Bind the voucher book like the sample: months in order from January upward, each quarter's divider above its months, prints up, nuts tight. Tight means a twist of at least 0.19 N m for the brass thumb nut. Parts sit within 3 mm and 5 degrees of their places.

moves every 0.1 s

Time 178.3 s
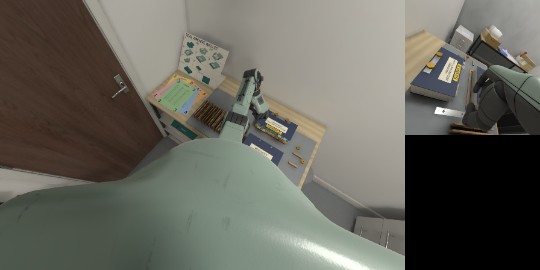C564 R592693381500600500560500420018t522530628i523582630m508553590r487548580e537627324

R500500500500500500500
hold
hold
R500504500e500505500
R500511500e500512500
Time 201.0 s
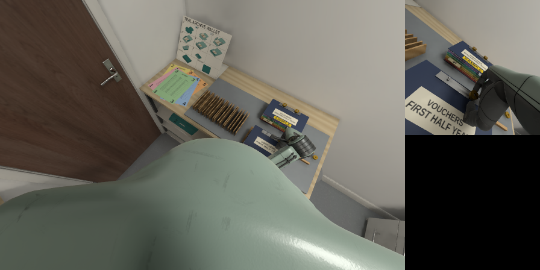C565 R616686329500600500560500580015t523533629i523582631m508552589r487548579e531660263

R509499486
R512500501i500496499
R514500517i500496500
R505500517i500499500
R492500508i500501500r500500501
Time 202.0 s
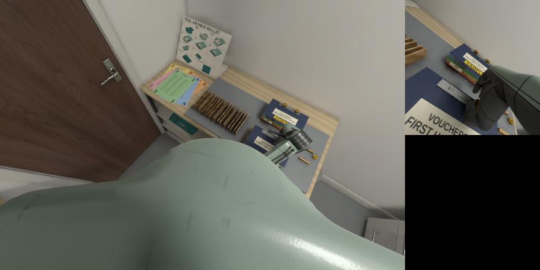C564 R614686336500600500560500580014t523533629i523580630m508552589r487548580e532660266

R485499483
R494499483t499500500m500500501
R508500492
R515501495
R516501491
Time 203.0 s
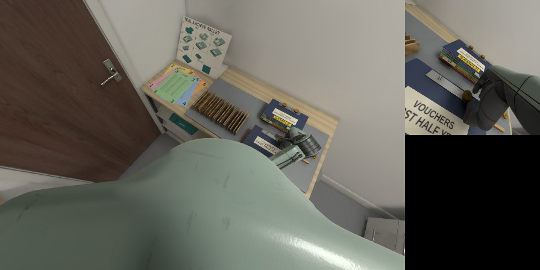C564 R621686331499600500560500580013t522533628i523578630m508552590r487548580e536659266

R492500508i500501500
R485499505
R484499509t503501500
R488500515
R492501515t503501499
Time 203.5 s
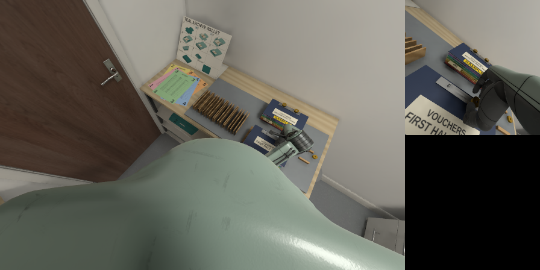C564 R615686336500600500560500580015t523532629i523579630m508552590r487548580e533660266

R489500499t502502499
R486499483
R494499483t499500500
R507500492
R515501495
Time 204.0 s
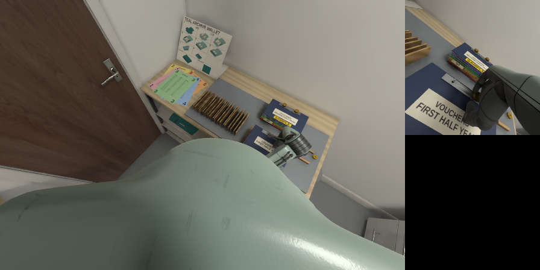C564 R613686332500600500560500580014t523533628i523581631m508552590r487548580e530661264

R516501491
R512501485
R507499484i500497499
R502499489i500496499
R500500497i500496499
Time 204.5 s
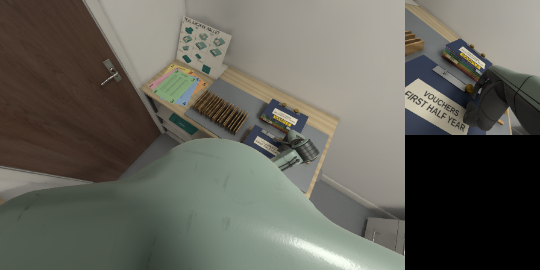C564 R617686326500600500560500580014t522533628i523580631m508552590r487548580e532660263

hold
hold
R508500512
R515500523499500499500
R506500518
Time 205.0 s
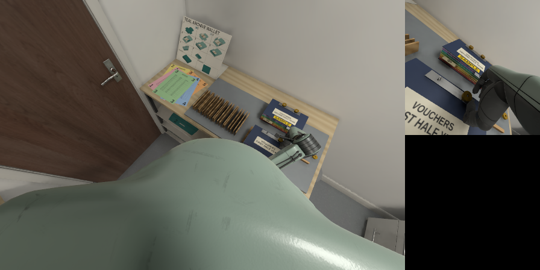C564 R621686331500600499560501580013t522533628i523578630m508552590r487548580e536659267

R492500508i500501500
R485500506501500500500
R484500510
R487500515t505502499
R491501516
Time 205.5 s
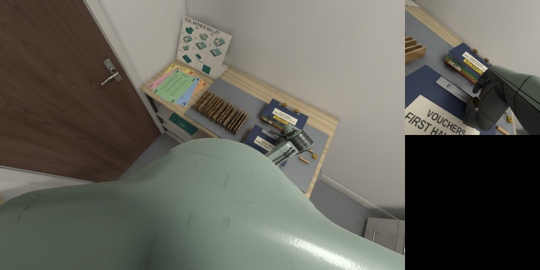C564 R615686336500600500560500580015t523532629i523579630m508552590r487548580e533660267

R489501500
R486500483
R495499483t499500500
R508499491
R514501495
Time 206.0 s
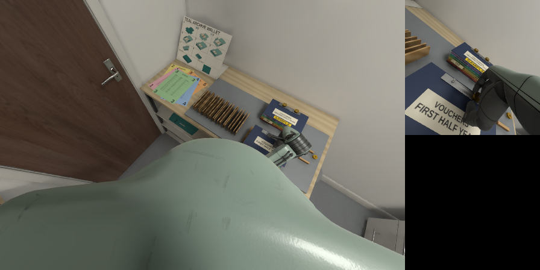C564 R614686332500600500560500580014t523534628i523580631m508552590r487548580e530661264

R515501492
R512500486
R509499486
R511500501
R514500517i500498500
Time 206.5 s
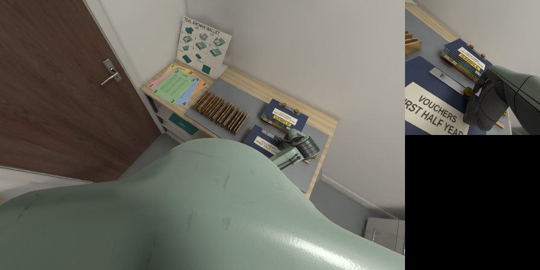C564 R620686330500600500560500580013t523533628i523580630m508552590r487548580e534660265

R505500517
R492500508i500501500
R485500506i500501500
R484500510
R487500516t504501500
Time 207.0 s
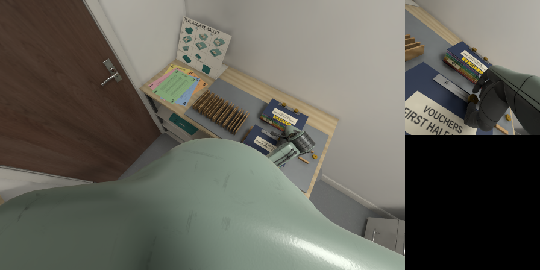C564 R616686335500600500560500580015t521532630i523580630m508552590r487548580e534660267

R491501516t504502499
R489500500
R486500483
R495499483t499500500
R507499492
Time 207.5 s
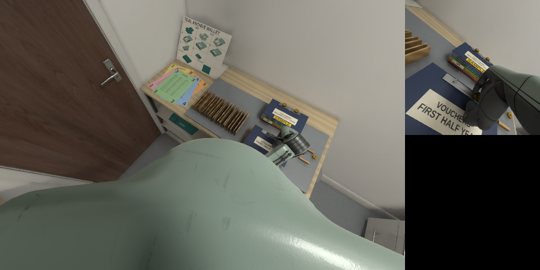C564 R612686332500600500560500580014t523533629i523580631m508552590r487548580e529661264

R514501495
R515502491
R512500486i500498500
R509499487
R511500502i500497499
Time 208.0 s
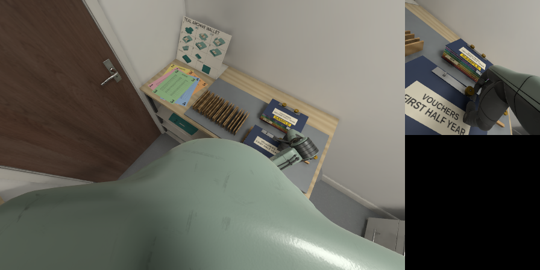C564 R618687328500600500560500580014t523533629i523580631m508552590r487548580e532660264

R514500517i500498499
R505500517
R492500508i500501500
R485500506
R484500510
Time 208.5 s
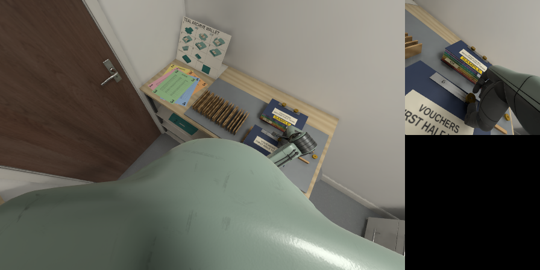C564 R617687334500600500560500580015t519532630i523580630m508552590r487548580e534659267

R488500515t504502499
R492501515
R489500500t502503498
R485500483
R494499483t499500500
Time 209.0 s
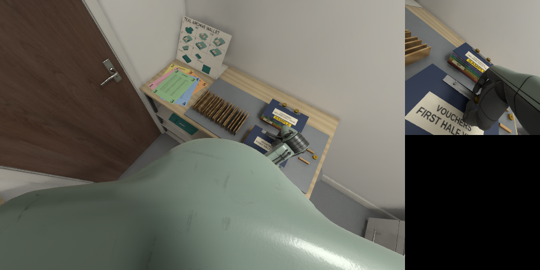C564 R611687333500600500560500580014t524534628i523581631m508552590r487548580e529661264

R508499492
R514501495i500499500
R515501492
R512500486i500498500
R507499484
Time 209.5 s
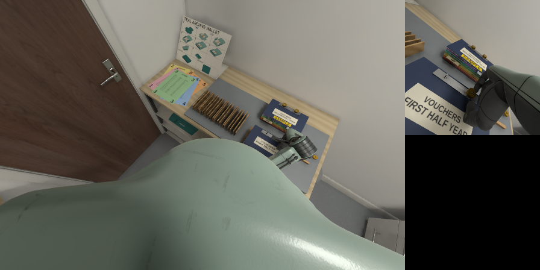C564 R617687328500600500560500580014t522533629i523582631m508552590r487548580e531660264

R502500490i500497499
Ri500497499
hold
Ri500498499
R501500502
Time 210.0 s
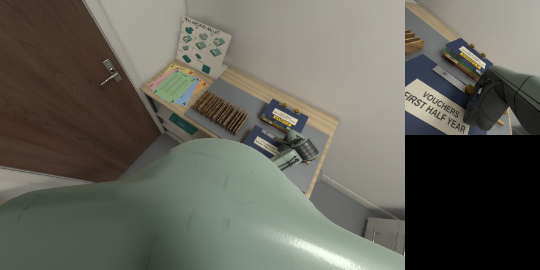C564 R618687326500600500560500580013t522533629i523579630m508552590r487548580e532660263

R508499511
R513499520i500499500
R505500516i500500501
R492500507i500501500
R485499506i500501500
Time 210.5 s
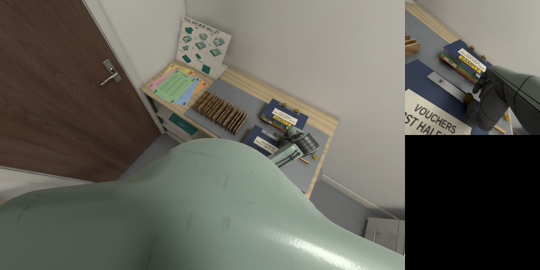C564 R619687332500600499560501580014t519533629i523579630m508552590r487548580e535659267

R484500510t503500500
R488500515
R492500515t504502499
R489500500
R486500483t501502499
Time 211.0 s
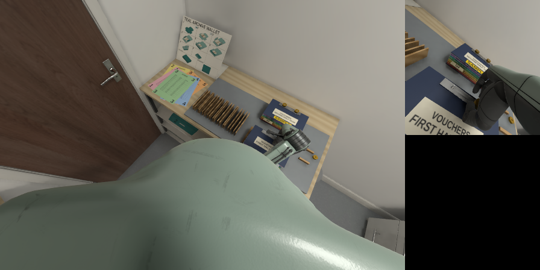C564 R612687334500600499560501580013t524533629i523579630m508552590r487548580e530660265

R494500483t499500500
R507499492
R514500495
R516501491
R513500486t499500500
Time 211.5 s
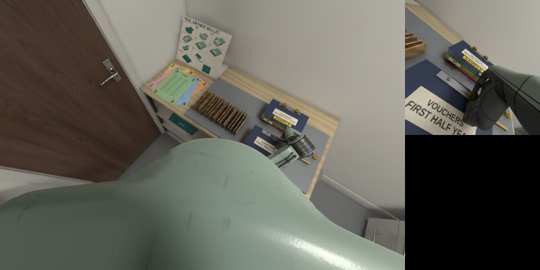C565 R616687329500600499560500580014t523533629i523582631m508552590r487548580e531660263

R509499486
R511500501i500497500
R514500517
R505500517
R492500508i500501500
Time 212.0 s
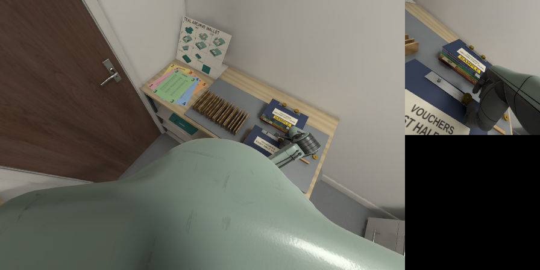C564 R620687332500600499560501580015t520532629i523579631m508552590r487548580e535659266

R485500506
R484500509t504501500
R488500515
R492501515t504502499
R489500500t502503498
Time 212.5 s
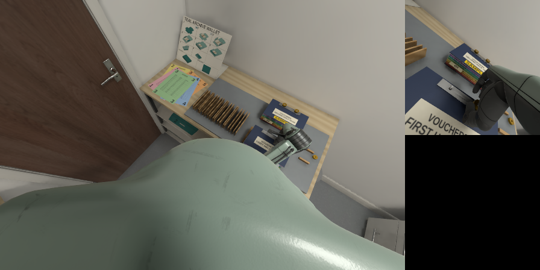C564 R614687336500600500560500580015t523533629i523580631m508552590r487548580e532660266

R485500483
R494499483t499500500
R507499492
R514501495
R516501491i500498499
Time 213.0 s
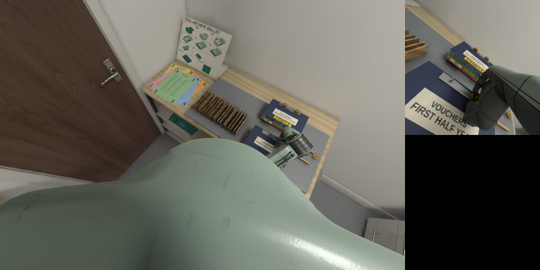C565 R615687330500600500560500580015t523533629i523581631m508552590r487548580e530661264

R512500486
R507499484
R502500490i500497499
Ri500497499
Ri500497499
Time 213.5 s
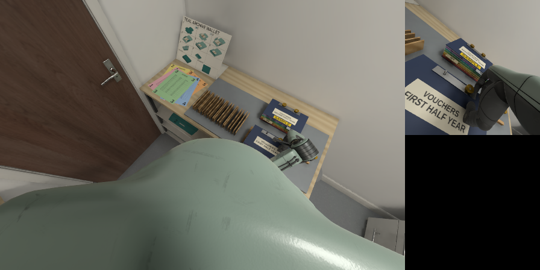C564 R617687326500600500560500580014t523533629i523580630m508552590r487548580e532660263

R500500500
R501500501
R508500511
R513500520i500499500
R505500516i500501501
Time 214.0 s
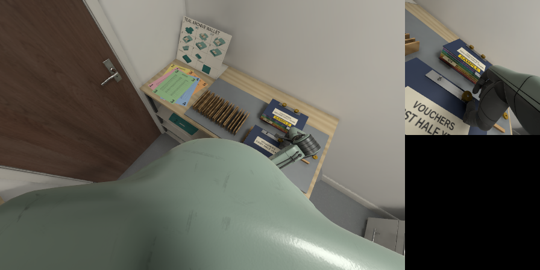C564 R621687332500600499560501580013t522533629i523578630m508552590r487548580e535659266

R492500507i500502501
R485499506
R484500510
R488500515
R491500515t504502499
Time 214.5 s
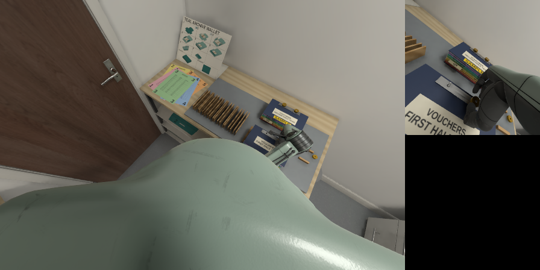C564 R615687336500600500560500580015t522531630i523580631m508552590r487548580e533660267

R488500501t503502498
R486500484
R495499483t499500500
R508499491
R514501494
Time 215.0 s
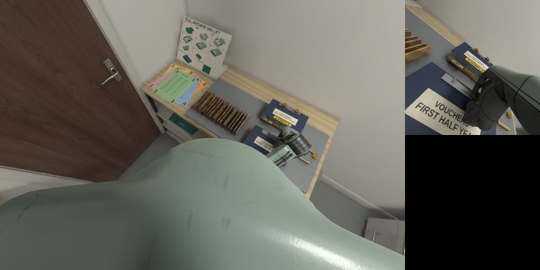C564 R613687332500600500560500580014t523533629i524581631m508552590r487548580e530661264

R515501491
R513500486i499498499
R510499485
R511500501i500496499
R514501518
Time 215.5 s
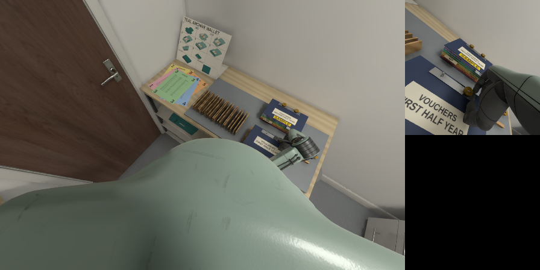C564 R620687330500600500560500580014t522533629i523579630m508552590r487548580e534660265

R505500517i500499500
R493500507i500501500
R487499503
R487499504
R491500502t503501499
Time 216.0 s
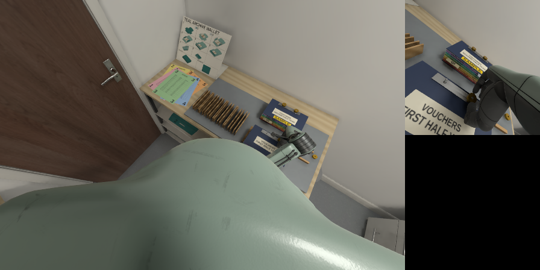C564 R617687333500600500560500580014t521532629i523580630m508552590r487548580e534660266

R495501499t503501499
Rt502501499
hold
hold
Rt499500500
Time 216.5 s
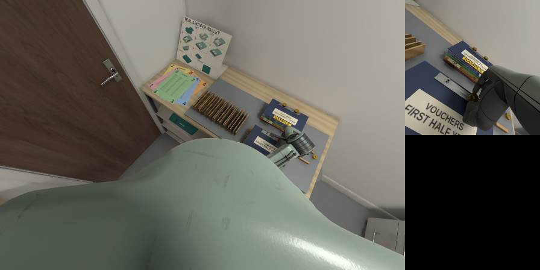C564 R616687332500600500560500580013t523533628i523580630m508552590r487548580e532660265

R500499500t499498500i500502500
R500493499t499495500i499504500
R501486499
R508479497
R518475494i500501500
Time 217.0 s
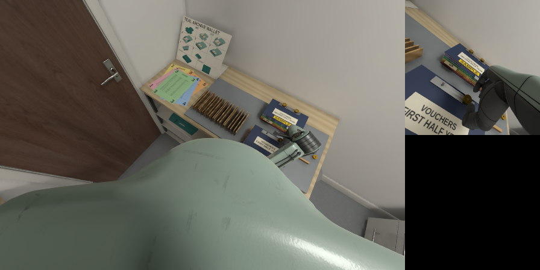C564 R619680331500600500560500580020t522529628i523584630m508552590r487548580e535659266

R531481490
R542491486
R547498484
R548502484
R548505484
